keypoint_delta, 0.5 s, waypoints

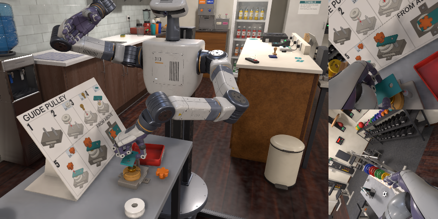R -271 68 875, 33 20 -92, -89 38 -23, 96, tips 15 -12 123, 21 106 124, 4 106 125, -13 107 122, -28 104 102. L -113 473 707, 0 100 0, 99 0 -11, 20, tips 17 -21 108, 17 -69 107, 7 -43 64, -10 -41 57, -22 -41 52. Camera 553, 0 39 92, 100 0 0

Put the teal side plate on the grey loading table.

L466512472482501516515501483t501487495i502511496m500499499r500499500l500500500
